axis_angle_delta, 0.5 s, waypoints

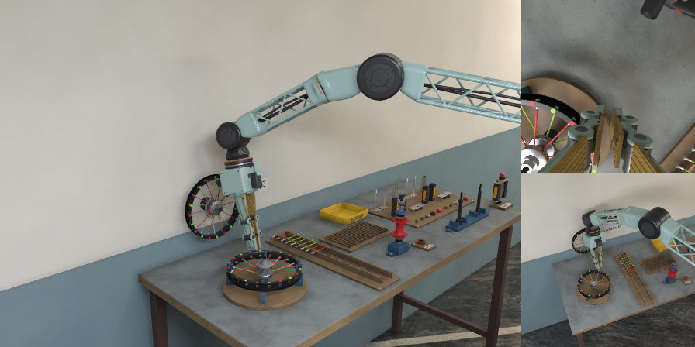R 1013 -157 79, -20 18 -96, -37 -92 -9, 10. Base. Camera 802 1319 733, 12 -95 -28, -99 -12 0

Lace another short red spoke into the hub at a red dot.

position: -10.4 -2.8 -0.9; rotation: -0.13 -0.02 0.99 48.8
base: 0.0 0.0 0.0
